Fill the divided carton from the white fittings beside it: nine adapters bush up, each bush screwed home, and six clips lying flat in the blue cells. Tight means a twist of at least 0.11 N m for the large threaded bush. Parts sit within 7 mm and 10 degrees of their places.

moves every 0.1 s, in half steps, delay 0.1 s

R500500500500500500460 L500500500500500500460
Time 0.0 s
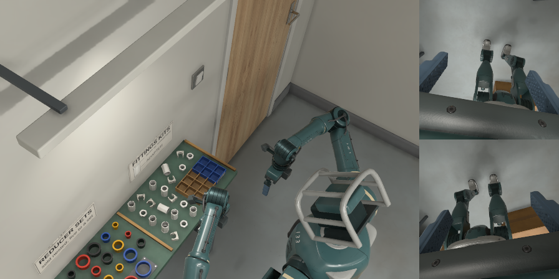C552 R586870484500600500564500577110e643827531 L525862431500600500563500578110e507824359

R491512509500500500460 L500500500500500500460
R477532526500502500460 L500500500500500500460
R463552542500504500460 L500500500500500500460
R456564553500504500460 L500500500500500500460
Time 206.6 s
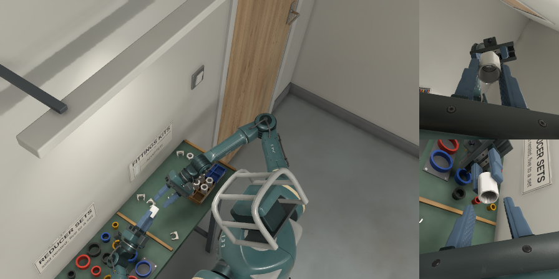C552 R478888471431555453436423503041e579845535 L470891463554466577464408485029e459893350

R500500500573442548500e500492500
R500500500575440551500
R499500498575440551500
R500500500575440548500
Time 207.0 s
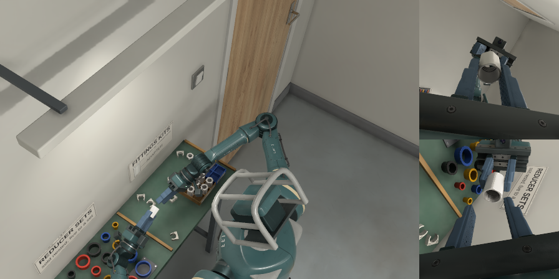C552 R478888471431555453480423439041e579844535 L470891463554466577464408485029e459893350

R500500500575440548500e500492500
R500500500574440549500
R500500500575438551500
R500500500574440549500e500494500
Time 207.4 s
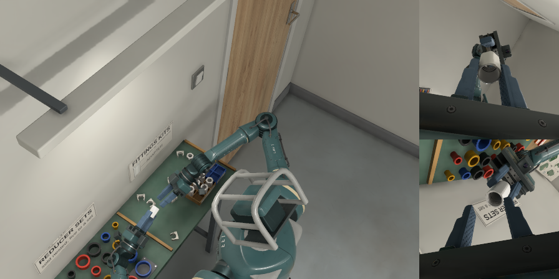C552 R478888470431555453537471412041e579843535 L470891463554466577464408485029e459893350

R500500500574440549500
R499500498575438551500
R500500500575440551500
R500500500574440549500e500490500 L500500500
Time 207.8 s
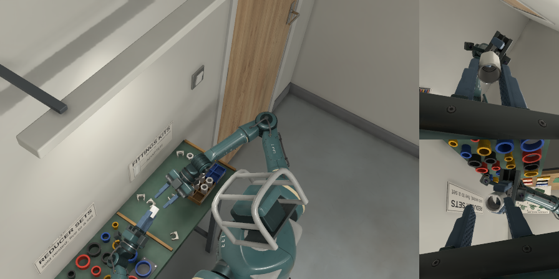C552 R478888470431555453571537440041e579843535 L470891463554466577464408485029e459893350

R500500500575440548500
R504506516562450535500
R514520544537468510500
R524532571525480491500
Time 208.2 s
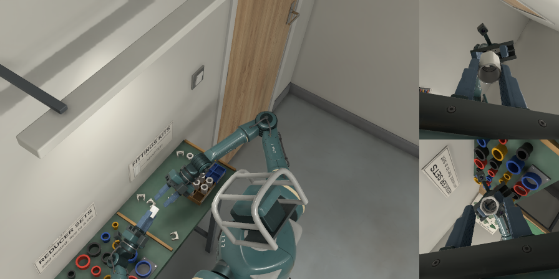C552 R479889473433558453567574496041e581842535 L470891463553466577464408485029e459893350

R532540587524480485500
R534542595525480482500
R534544599524480481500
R532544599525480480500e504498500
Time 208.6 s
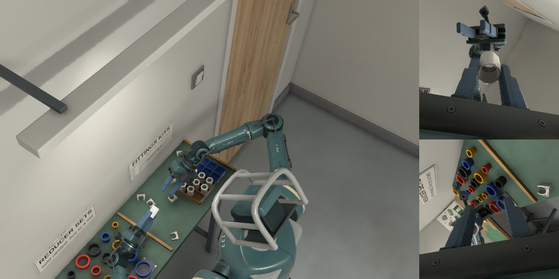C552 R485898492447573456574565518041e587846535 L470891463554466577464408485029e459893350

R533544600526480482500e500498500
R533544600526480482500e496500500
R534544602526480482500e488496499
R534542602526480482500
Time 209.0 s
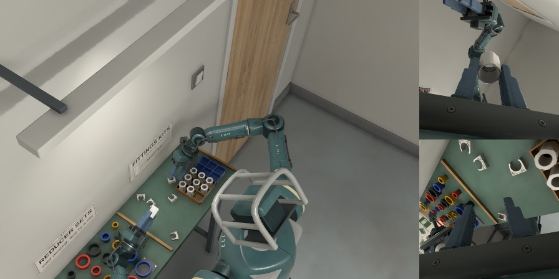C552 R493908515465587465578548541041e586846535 L470891463554466577464408485029e459893350

R533540600526480482500
R533542600526482482500
R534542602526482482500
R532540603526480482500
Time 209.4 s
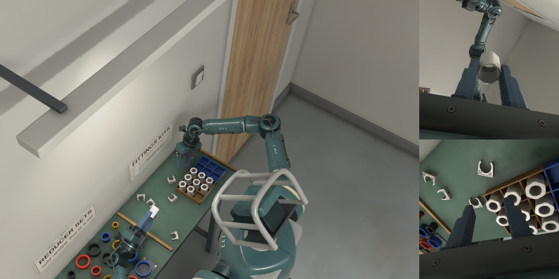C552 R500917537482596479575528560041e582847535 L470891463554466577464408485029e459893350

R532540603526480482500
R530538595525482482500e464502496
R526532584521486484500e470504495
R517520559515490490500e476506497
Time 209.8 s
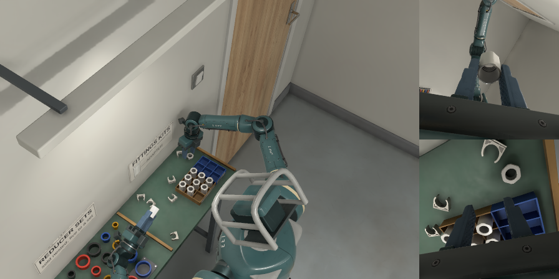C552 R507925559497600495568506573041e575848534 L470891463553466577464408485029e459893350

R509510525e488504499
R500500504504498498500
hold
hold
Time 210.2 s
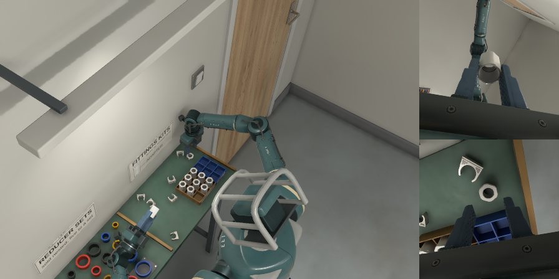C552 R508927564501600500565499576041e573849534 L470891463554466577464408485029e459893350

hold
R498516501501502502500
R498530501499504503500
R498542501
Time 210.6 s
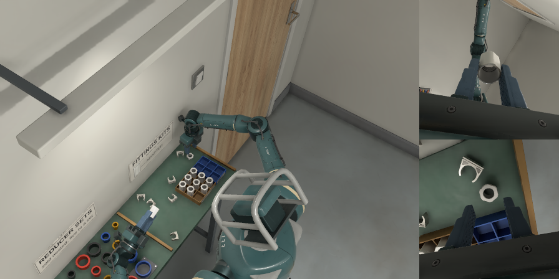C552 R508929564500600500566500575041e573850534 L470891463554466577464408485029e459893350

R496546502500502500500
R498542501501502502500
R498534501501502502500
R501520502
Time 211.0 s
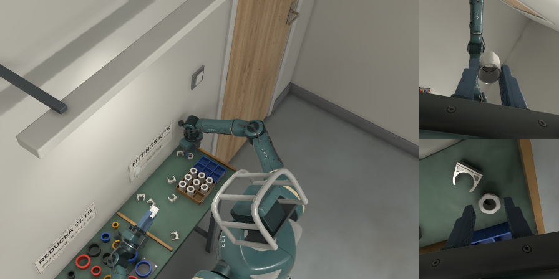C552 R508938564499600500567501574041e570855534 L470891463553466577464408485029e459893350

R500508500500500500484
R500504500
hold
hold
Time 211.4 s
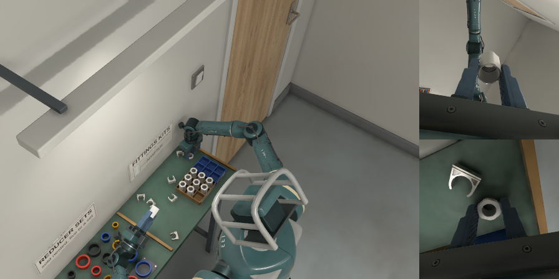C552 R508940564499600500567500574031e570856533 L470891463554466577464408485029e459893350

hold
R499470498
R497438490496500502500
R489422467489500508500
